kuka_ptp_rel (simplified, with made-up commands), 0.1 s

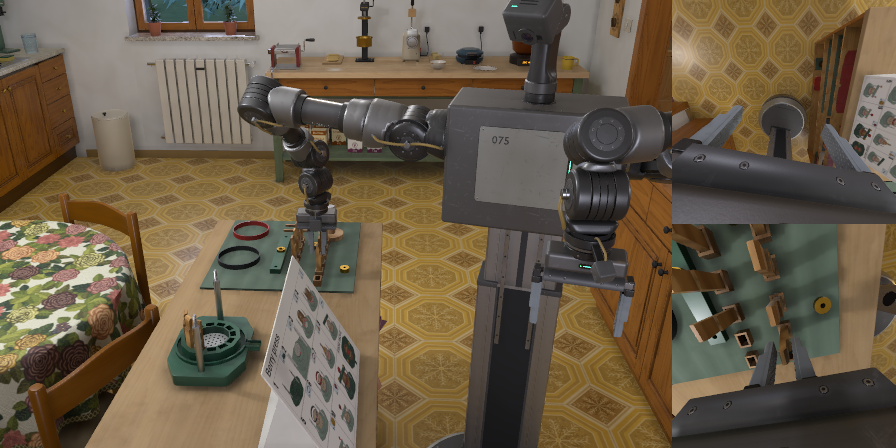R joints -8 100 -124 120 43 -13 -124, -81 -562 92, 0 0 -100, -26 97 0, 22. L joints 118 12 -105 90 -81 27 166, 538 107 380, 0 0 -100, 0 -100 0, 110. Torso joints 843. Base. Camera 1434 46 932, -85 -31 -42, -33 94 -2

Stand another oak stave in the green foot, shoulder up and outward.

R: PTP_REL {A1 0.02, A2 -0.06, A3 0.03, A4 -0.11, A5 -0.06, A6 0.04, A7 0.11}
R: GRIP(0.1)
